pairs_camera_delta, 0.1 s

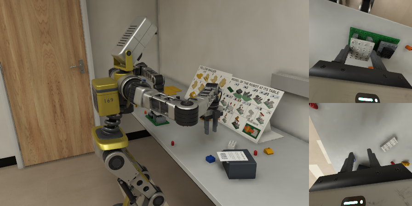R 276 135 1244, 4 95 31, 86 -19 47, 40. L 32 54 1633, 5 95 31, -39 -27 88, 63. Base. Camera 644, -4 -95 -32

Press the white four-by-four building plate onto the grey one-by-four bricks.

R: position x=+0 y=+0 z=+0 | L: position x=-1 y=+7 z=+3 rotation rx=-0.1 ry=+0.4 rz=-0.1 grip=-10 | base forward=+0 left=+0 turn_left=+0.0
